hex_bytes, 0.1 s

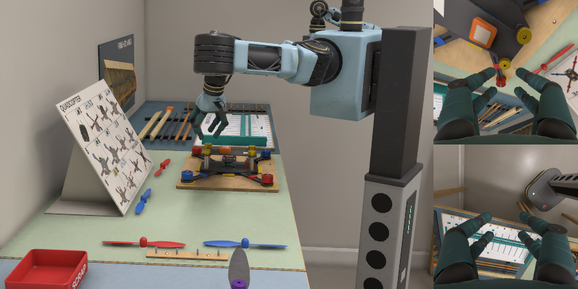R 373 254 2101, 0 100 0, 21 0 -98, 42, tips 19 -29 131, 19 29 131, -19 29 131, -19 -29 131. L -23 393 1632, -14 95 27, -90 0 -44, 30, tips 18 23 131, 19 -23 131, -19 -23 131, -19 23 131. Base. Camera 509, 1 26 97, 100 -2 0

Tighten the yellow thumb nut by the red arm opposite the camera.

8008008008008008009FB80080080080080080080080080080080080080980F81D7867E76E8BAC800800800800800800800800800800800800800800800
